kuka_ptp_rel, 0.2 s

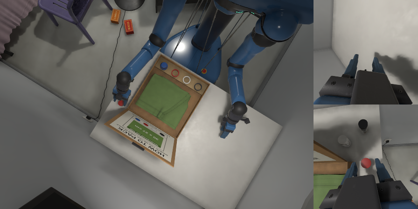R joints 5 23 93 6 -85 -11, 669 -242 75, 52 6 -85, 12 -99 0, 55. L joints 22 1 125 3 -87 -95, 513 380 104, 60 19 -78, -75 -22 -63, 44. Torso joints 596. Base. Camera 632 -10 1445, -4 -2 -100, -52 86 0

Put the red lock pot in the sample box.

R: PTP_REL {A1 -0.01, A2 0.07, A3 -0.21, A4 -0.01, A5 0.09, A6 0.00}
L: PTP_REL {A1 -0.04, A2 0.06, A3 -0.15, A4 -0.03, A5 0.05, A6 0.02}
